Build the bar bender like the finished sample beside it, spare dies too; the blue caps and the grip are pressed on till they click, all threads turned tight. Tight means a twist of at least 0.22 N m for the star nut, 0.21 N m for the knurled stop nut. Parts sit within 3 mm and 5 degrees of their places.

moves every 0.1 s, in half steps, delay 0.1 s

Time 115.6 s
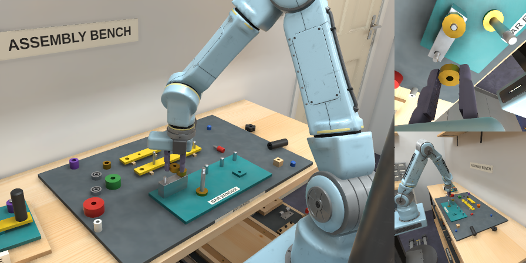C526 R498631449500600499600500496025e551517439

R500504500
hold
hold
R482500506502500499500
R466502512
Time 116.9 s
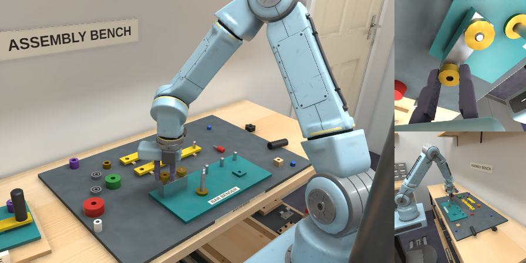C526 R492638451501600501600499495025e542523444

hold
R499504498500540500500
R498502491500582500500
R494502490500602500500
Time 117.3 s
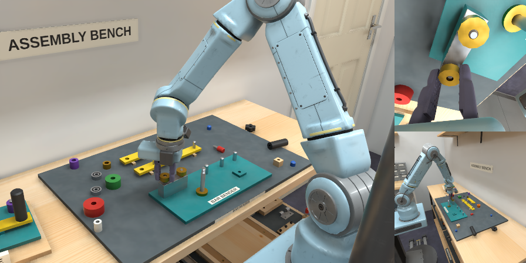C526 R492638451501600501597499475025e541523443

R492500490500602500513
R493500494500568500500
R496500499500526500500
hold
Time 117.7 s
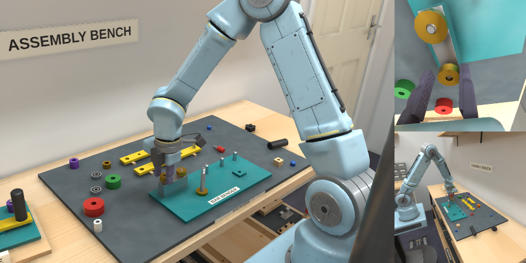C526 R491638449502600500568499426038e537521437

R496500499
R487500493
R478500488
R470500496
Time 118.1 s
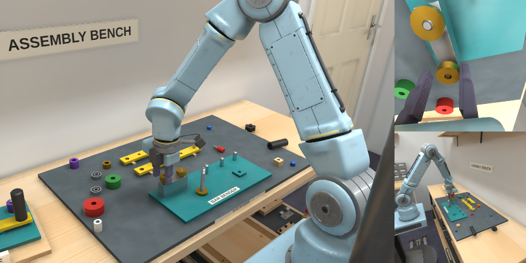C526 R490638448502600500567498426038e536521437

R467500508
R472500522
R480500528
R493500529
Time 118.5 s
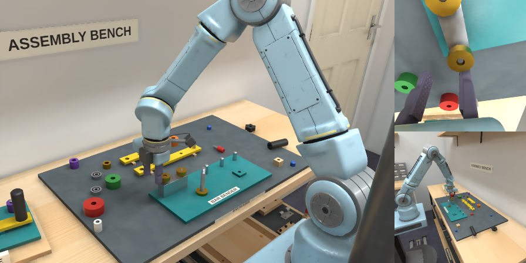C526 R484639449502600500567498426038e533524438

R504500534
R518500534
R528500526
R531500514
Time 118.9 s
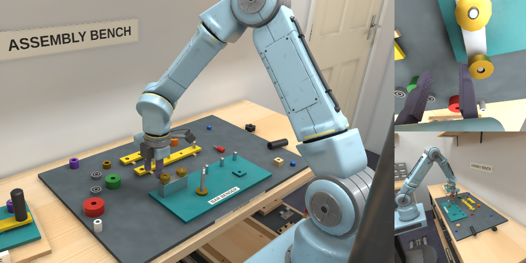C526 R485639456502600500567499426038e534525441

R534500505
R535502490
R529502476
R518500471
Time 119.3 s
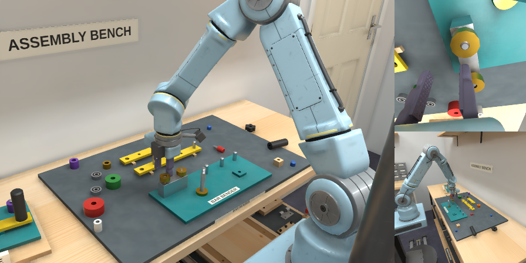C526 R491639457501600500567499426038e538523441

R508500469500500500500
R494500466
R480500466
R470500474
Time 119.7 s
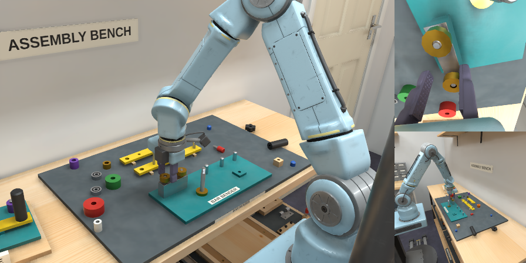C526 R493639450502600500567499426038e538521438

R468500481
R467500494
R467500508
R472500522
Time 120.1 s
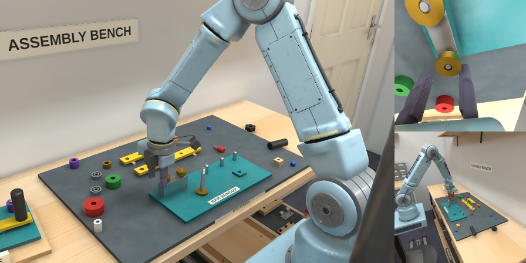C526 R486639447502600500567499426038e534522437

R480500528
R493500529
R504498532
R519498530
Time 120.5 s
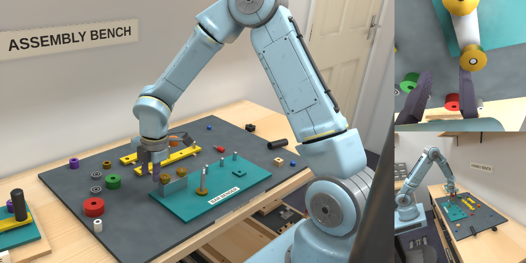C526 R482639452501600500567499426038e533525439

R528498526
R531498514
R534500505
R535500490
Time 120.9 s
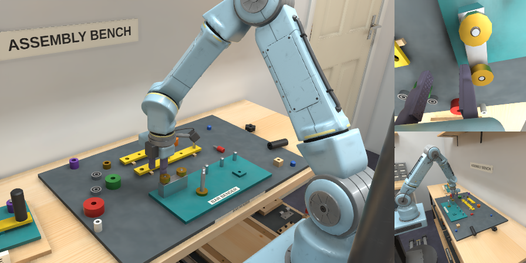C526 R487639458501600501567500426038e536524441

R531500477
R518500470
R508500467
R492500465
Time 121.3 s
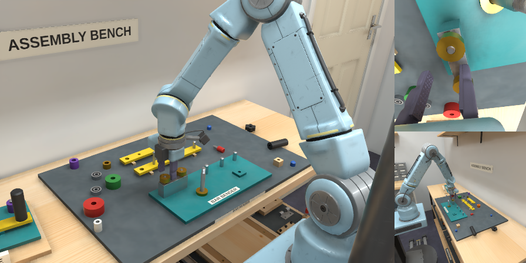C526 R493639454502600501567499426038e539522440

R479500468
R469500476
R470500482
R467500494
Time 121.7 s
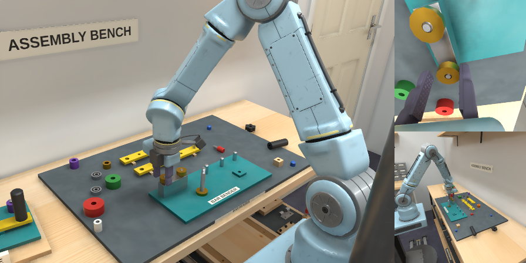C526 R490639448502600500567499426038e536522437

R467498508
R472498520
R481500526
R493500529
